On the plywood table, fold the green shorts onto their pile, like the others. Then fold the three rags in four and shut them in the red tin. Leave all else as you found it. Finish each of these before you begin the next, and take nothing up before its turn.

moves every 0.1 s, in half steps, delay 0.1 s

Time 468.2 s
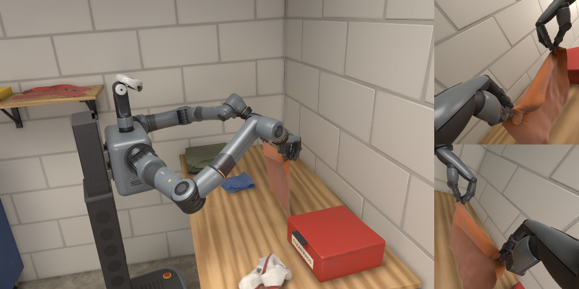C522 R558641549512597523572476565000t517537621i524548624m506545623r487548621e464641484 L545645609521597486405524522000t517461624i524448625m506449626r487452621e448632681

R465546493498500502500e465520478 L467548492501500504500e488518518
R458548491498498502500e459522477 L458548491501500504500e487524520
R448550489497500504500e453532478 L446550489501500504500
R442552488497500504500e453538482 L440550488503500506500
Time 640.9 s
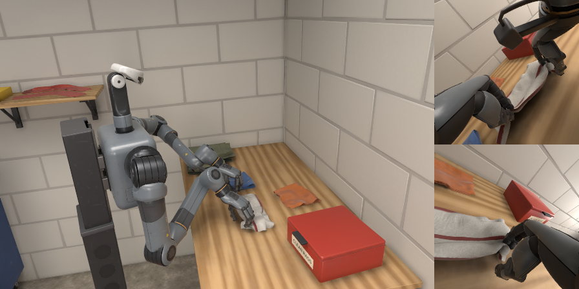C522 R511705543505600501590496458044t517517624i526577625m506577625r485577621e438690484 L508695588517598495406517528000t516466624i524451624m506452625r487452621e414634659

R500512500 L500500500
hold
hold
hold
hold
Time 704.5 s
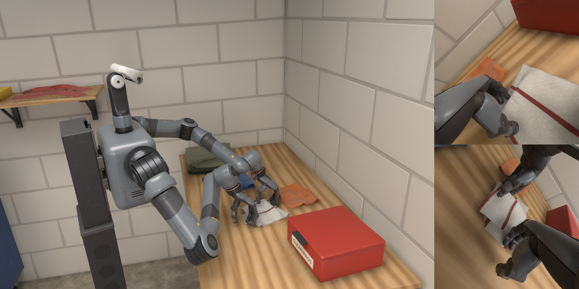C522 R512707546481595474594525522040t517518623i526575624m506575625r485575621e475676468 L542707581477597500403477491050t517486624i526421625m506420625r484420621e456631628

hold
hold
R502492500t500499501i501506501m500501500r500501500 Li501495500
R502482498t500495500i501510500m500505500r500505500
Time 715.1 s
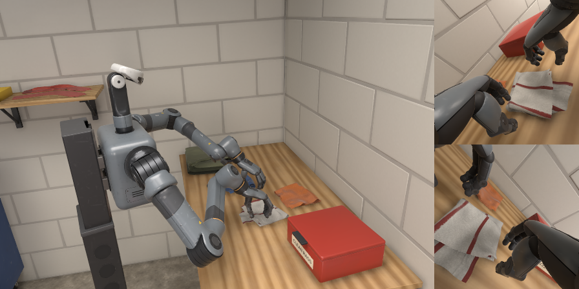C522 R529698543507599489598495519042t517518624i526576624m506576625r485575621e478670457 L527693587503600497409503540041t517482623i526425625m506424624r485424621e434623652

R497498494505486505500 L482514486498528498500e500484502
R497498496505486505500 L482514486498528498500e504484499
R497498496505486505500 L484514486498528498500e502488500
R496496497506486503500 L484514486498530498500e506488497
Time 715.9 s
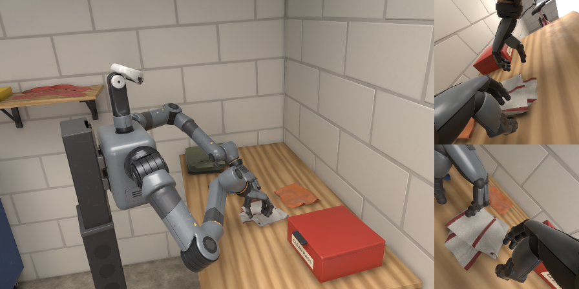C522 R527697542502600497592499539044t517517623i526577624m506577624r485577621e475664448 L519699581504600493434508575042t517482623i526424625m506424624r485424621e436618651

R497498496504488503500 L487516490498526498500
R498498498 L491520491
L496526497
L500528502
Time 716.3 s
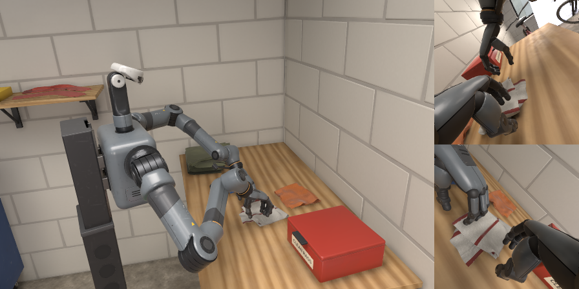C522 R527697542500600500589500545044t517517623i526577624m506577624r485577621e474663446 L517703579504600491445510583042t517482623i526424625m506424624r485424621e437621650

L500524502
hold
L500502500
hold
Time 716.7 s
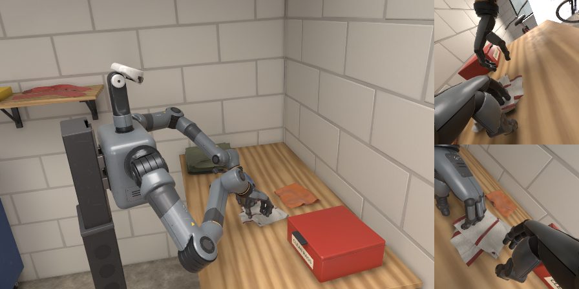C522 R527697542500600500589500545044t517517623i526577624m506577624r485577621e474663446 L517707579504600491445509583042t517482623i526424625m506424624r485424621e437623650

L500500500
L500502500
L500508500
L500512500
L500514500
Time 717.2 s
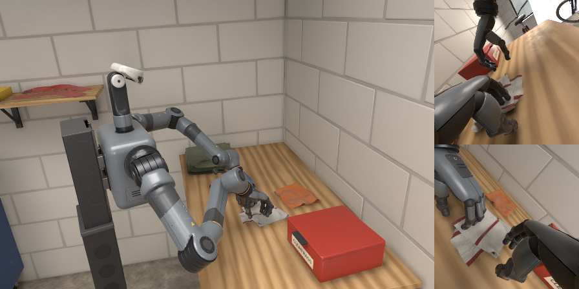C522 R527697542500600500589500545044t517517623i526577624m506577624r485577621e474663446 L517708579504600491445509583042t517482623i526424625m506424624r485424621e438624649

L500512500
hold
hold
hold
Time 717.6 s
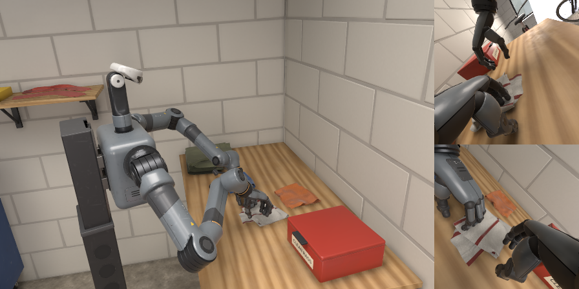C522 R526697542500600500589500545044t517517623i526577624m506577624r485577621e474663446 L517709579504600491445509583042t517483623i526424625m506424624r485424621e438624649

L500510498t500496500i500505500m500504500r500505500
L501510496498500498500
L503508496496500499500i499505500m500504500r500505500
L503510494496500499500t500495500i499506500m500504500r500505500
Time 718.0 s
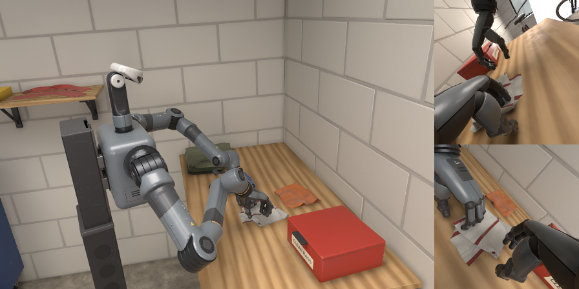C522 R526697542500600500589500545044t517517623i526577624m506577624r485577621e474663446 L517709579504600491445510583039t517483623i526428625m506428624r485428621e438624649

L503510492496500497500t500495500i499506500m500504500r500505500e504506497
L503510492i499506500m500504500r500505500
L503510492500502502500t500494500i499506500m500504501r500505500
L505508491505502505500t500494500i499506500m500504501r500505500
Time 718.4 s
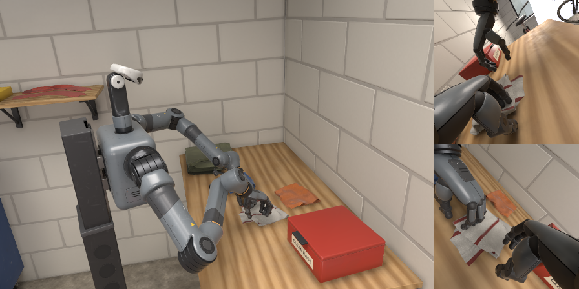C522 R526697542500600500589500545044t517517623i526577624m506577624r485577621e474664446 L518708578505599490445511583033t517483624i525435625m506432624r486434621e439624648

L505508491t500493500i499506500m500504500r500505500
L503506494498500498500t500494500i499506500m500505500r500505500
L500506498491500495500t500494500i499506500m500504501r500505500
L500504498489498493500t500494500i499506500m500503501r500505500
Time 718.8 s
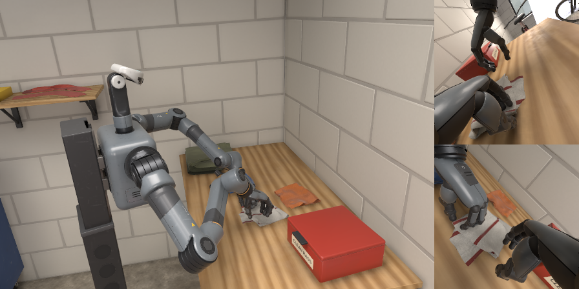C522 R526697541500600500589500545044t517517623i526577624m506577624r485577621e474664446 L519709576504599491446510583018t516476624i524442625m506440624r486440621e440625648

L502506498489498493500t500493500i499506500m500504501r500505500
L502506498489500493500t500493500i499507499m500505500r500506500
Lt500493500i499506499m500505500r500506500
Lt500493500m500506500r501506500
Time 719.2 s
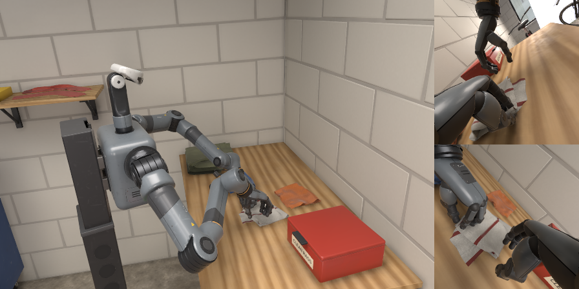C522 R526697542500600500589500545044t517517623i526577624m506577624r485577621e474664446 L519708576509598483446519582007t516470624i524449625m506444625r487446621e437628649

Lt500492499m500506499r500506500
Lt500491499m500506499
L500508498t501488497i500504499m500503499
Lt503474490i499514494m500507496
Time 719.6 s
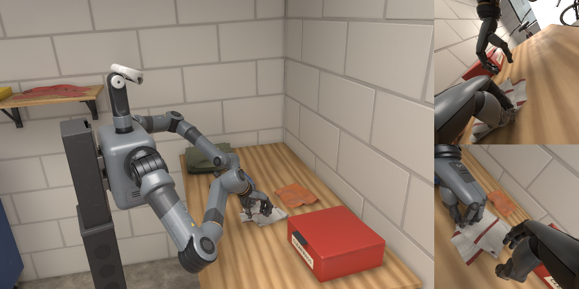C522 R526697542500600500589500545044t517517623i526577624m506577624r485577621e474664446 L520708576509598483446519582001t516467625i524450625m506449625r487452622e437628649

Lt506460481i498523489m500511494
Lt507457476i498524487m500513493
Lt507457477m500511494
Lm500511494
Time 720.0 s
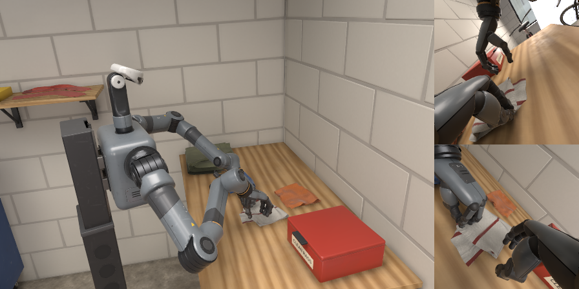C522 R526697542500600500589500545044t517517623i526577624m506577624r485577621e474664446 L520709576509598483446519582000t515464624i524452624m506451624r487453621e437628649

L500500498i498524487
L500492498
L500484498
L502478500m500512494
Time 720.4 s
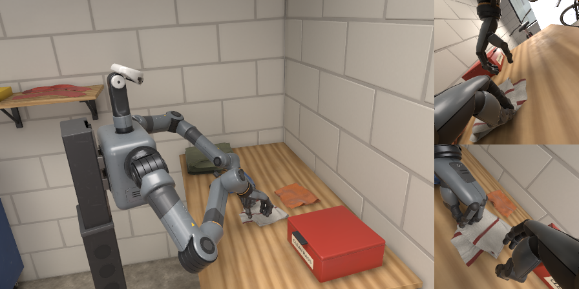C522 R527697542500600500589500545044t517517623i526577624m506577624r485577621e474664446 L520707575509598483446519582000t515463624i524451624m506451624r487453621e437627649

L502474502502500502500e504476501
L504472501509500505500
L506470501513500506500
L504472499515500508500
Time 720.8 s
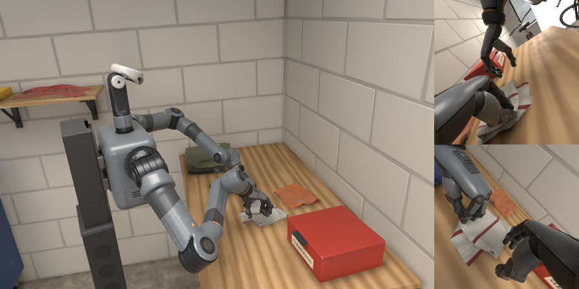C522 R527697542500600500589500545044t517517623i526577624m506577624r485577621e474664446 L520702576507599487446515583000t515463624i524451624m506451624r487453621e439621649

L504470499517500508500
L506470499517500510500
L504476499513500508500
L502488500
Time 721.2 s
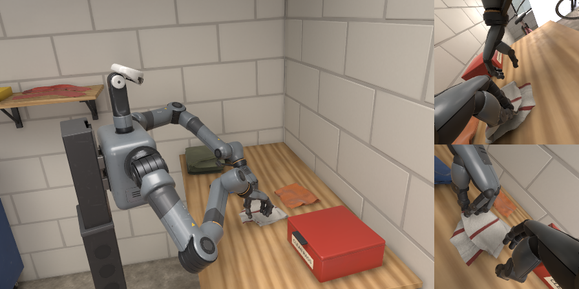C522 R527697542500600500589500545044t517517623i526577624m506577624r485577621e474664446 L521696576501600499445502584000t515463624i524451624m506451624r487453621e443614646

hold
hold
hold
R502510500489502506500
